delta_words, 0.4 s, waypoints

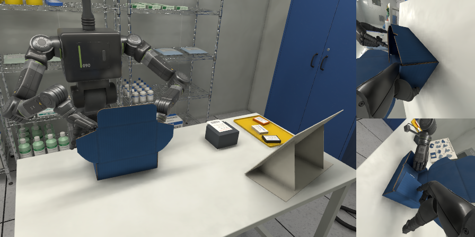R -307 555 836, 4 96 -27, 98 1 20, 71, tips 15 -12 123, 17 105 124, 6 44 89, -10 38 75, -21 37 63. L -69 633 907, 34 75 -56, 89 -7 44, 4, tips 12 -38 123, 21 -57 123, 4 -57 124, -12 -57 121, -27 -58 109. Base. Camera 658, 3 45 89, 100 -6 0

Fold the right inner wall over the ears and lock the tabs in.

R down 2 near 1 tipaway 0 open 25t500500500i505501500m498558536r498562548l493565540 L down 13 away 1 tipaway 1 close 4t507473488i500511496m500506498r500503500l500500500 B500500500
